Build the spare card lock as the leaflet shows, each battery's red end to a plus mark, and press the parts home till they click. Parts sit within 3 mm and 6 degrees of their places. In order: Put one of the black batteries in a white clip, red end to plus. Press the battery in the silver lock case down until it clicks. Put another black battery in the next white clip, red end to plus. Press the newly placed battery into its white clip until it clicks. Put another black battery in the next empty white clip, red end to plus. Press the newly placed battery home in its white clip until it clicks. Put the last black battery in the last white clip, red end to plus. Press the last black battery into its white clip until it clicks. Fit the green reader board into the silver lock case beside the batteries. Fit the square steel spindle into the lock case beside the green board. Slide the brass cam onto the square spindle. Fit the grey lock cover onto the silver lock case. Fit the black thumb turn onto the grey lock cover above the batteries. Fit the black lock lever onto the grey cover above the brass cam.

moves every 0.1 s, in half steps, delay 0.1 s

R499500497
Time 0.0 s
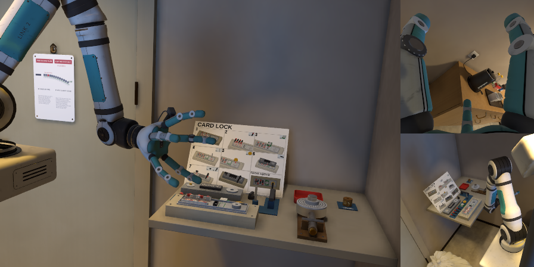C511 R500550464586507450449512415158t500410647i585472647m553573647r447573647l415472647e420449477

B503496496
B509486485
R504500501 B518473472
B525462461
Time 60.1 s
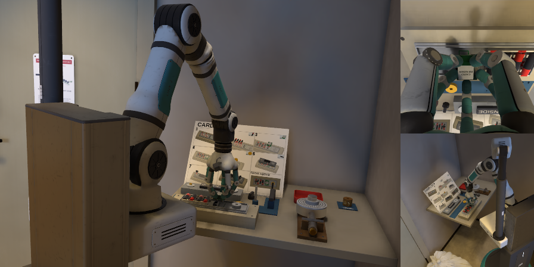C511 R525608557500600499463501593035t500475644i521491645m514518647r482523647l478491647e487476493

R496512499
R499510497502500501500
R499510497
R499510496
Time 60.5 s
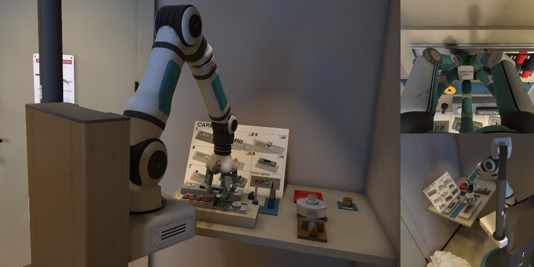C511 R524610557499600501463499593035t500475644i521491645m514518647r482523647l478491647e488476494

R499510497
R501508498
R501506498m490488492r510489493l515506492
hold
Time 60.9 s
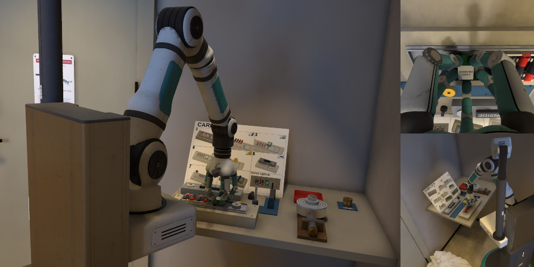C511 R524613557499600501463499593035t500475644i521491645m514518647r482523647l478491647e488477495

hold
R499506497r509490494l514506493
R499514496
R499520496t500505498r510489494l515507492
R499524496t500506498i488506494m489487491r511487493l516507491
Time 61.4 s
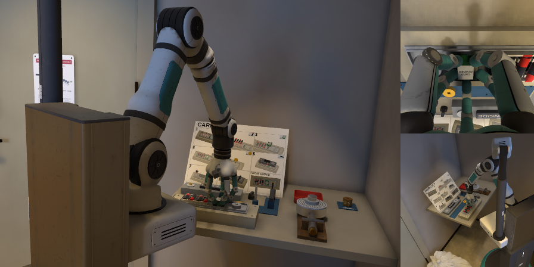C511 R524613557500600502463498593035t500475644i521491645m514518647r482523647l478491647e489477496

R499524496t500507497i486507493m488486490r512486491l518508490
Rt500508497m487485490r512485491l519508490
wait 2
R499510496t500504498i493503497m493492495r506492496l510504495
R499500496t500499500i499500500m500499500r500499500l501500500
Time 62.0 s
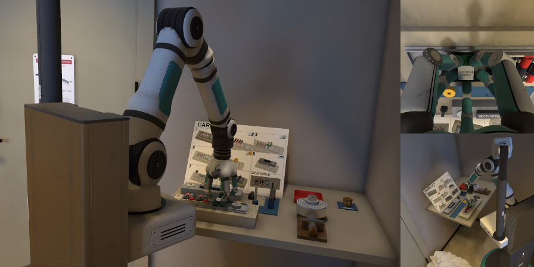C511 R524614557500600502463498593035t500476644i521491645m515517647r482523647l478491647e489477496

R499498496i501500500m500501500r500501500l499500500
Rt500499500i501500500m501501500r499501500
Rt500499500i501500500l499499500
R501496498i501500500m502502500r499502500l498499500
R501486498t500498500i502499500r499502500l497498500
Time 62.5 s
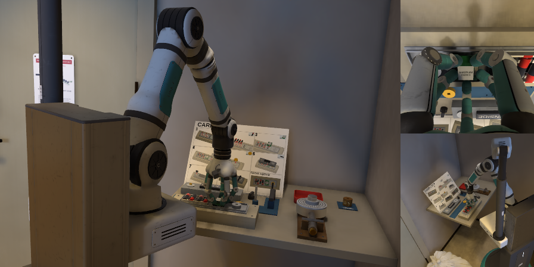C511 R524614557499600501463499593037t500474644i522491645m515518647r481524647l477492647e489477495

R503474499t500499500l498499500
R509460503i502500500m501501500r501500500
R523450512t500498501i504500501m502504500l496500500
R547462529i504500501m502505500l495500500
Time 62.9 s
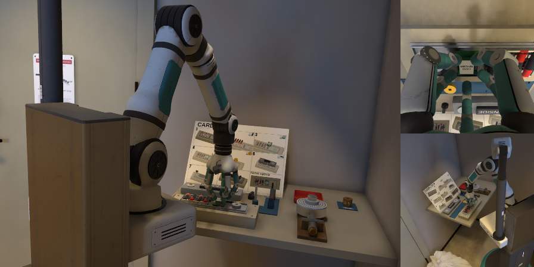C511 R525609558499600501463499593041t500472644i524490645m516520647r481525647l475490647e487476493

R571478545t500498502i504500501
R588492557t500498501l498500500
R595498561
R594500559499500497500
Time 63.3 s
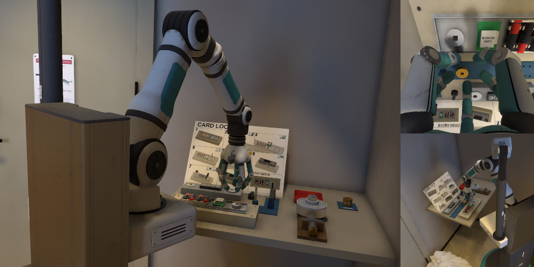C511 R539603567499600501463499593045t500470646i528490646m518524647r482525647l471490647e494480498

R586498552i501500501
R562498536
R537498521
R516498510
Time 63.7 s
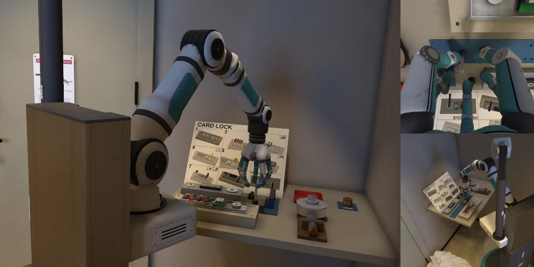C511 R557603578499600500463500593045t500469646i529490647m518525647r482525647l471490647e504490508

R504498501
hold
R501498496500498500500
hold
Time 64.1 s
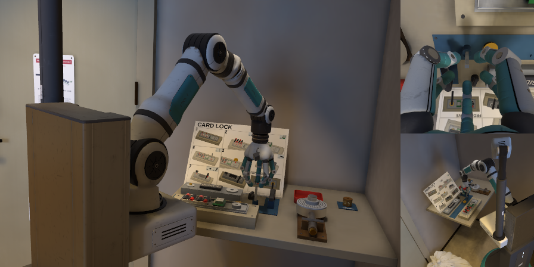C511 R559603580500600500462500593045t500469646i529490647m518525647r482525647l471490647e505491509

hold
R499508497t500501501i498501500m498498500r501499500l502501500
R499518497t500504501i494502500m496495500r503496500l506502500
R499524497t500508500r505493500
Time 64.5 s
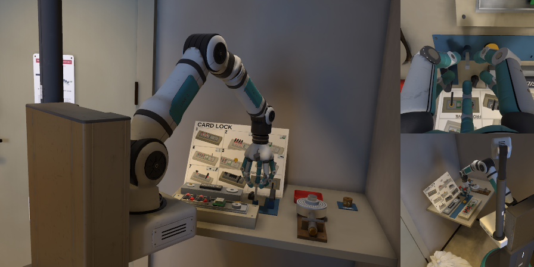C511 R559605580500600500462500592044t500470647i529490647m518524647r482524647l471491647e505491509

R499522497t500506500i494502500m496495500r503496500l506502500
R499516497t500506500i494502500m496495500r503495500l506502500
R499508497t500502499i497501498m498497498r502497498l504501498
R501504498t500507497i490503495m494491495r507491496l510503495
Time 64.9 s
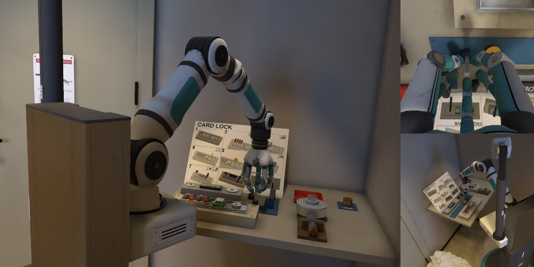C511 R559609580500600500462500592029t500477647i522493647m513518647r486519647l479493647e506493510

R501502498t500503500i497501500m498497500r502498500l503501500
Rt500503501r501498501l502501501
Rt500502501i500500502m499500502r501499502l500500502
R499498496t500504501i497501501m497497501r502497501l503501501
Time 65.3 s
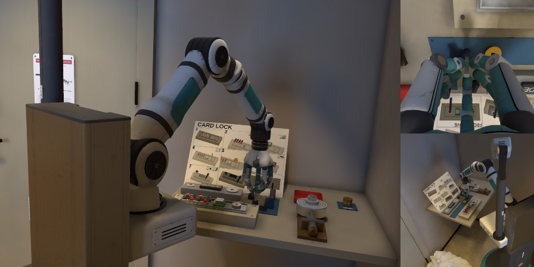C511 R559610580500600500462500592020t500482646i518494646m511514647r489515646l483494646e506494511

Rt500505500i495502500m497496500r503496500l504501500
Rt500505500i495502500m497495500r503496500l505502500
Rt500506500i495502500m497495500r503496500l505502500
Rt500505500i495502500m497495500r503496500l505502500
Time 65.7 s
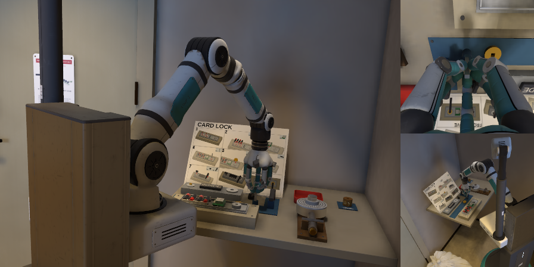C511 R559610580500600500462500592010t500487647i513496647m508510647r492511647l487496647e506493511

Rt500506500i494502500m496494501r504495500l505502500
Rt500501499i493502500m497495501r501499499l507502500
Ri491503501m499498498l502500499
Rt500509495i489504493m492488491r507490493l511503493
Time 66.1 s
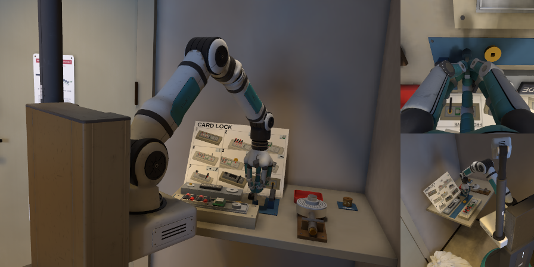C511 R559610580500600500462500592007t500488648i511496650m506509651r493510648l489497649e506493511

Rt500515492i481506485m487482485r512484489l518506487
R501496498t500519489i476508479m484478481r515480484l524507483
R501486498i477508481l523507484
R499472497m485479482l522506484
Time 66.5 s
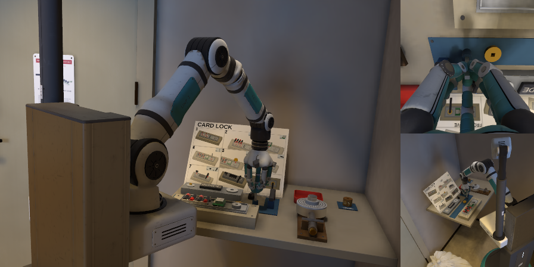C511 R559610580500600500462500592003t500490647i509497648m505508648r494508647l490497647e506494511

R499448496m485479483
R496430492l522506485
R487434477
R472450459
